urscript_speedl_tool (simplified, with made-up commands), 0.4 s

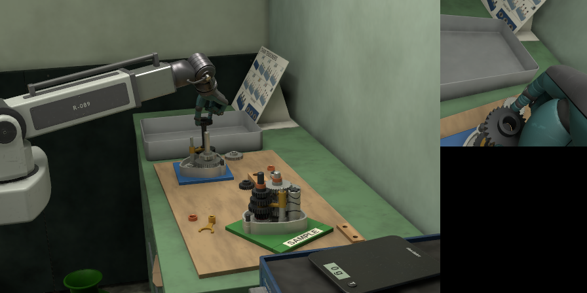R -70 516 1870, -27 95 16, 59 3 81, 23, tips 15 15 122, 16 75 123, 7 33 70, -8 29 64, -17 31 57. Base. Camera 695, -1 31 95, 100 4 0

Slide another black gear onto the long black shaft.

speedl(in_tool([-0.024, 0.004, 0.074, 0.00, 0.00, 0.00]), a=5)
rq_move(233)
set_thumb([0.000, 0.000, 0.000])
set_index([0.000, 0.000, 0.000])
set_middle([0.000, 0.000, 0.000])
set_ring([0.000, 0.000, 0.000])
set_little([0.000, 0.000, 0.000])
set_base([0.000, 0.000, 0.000])
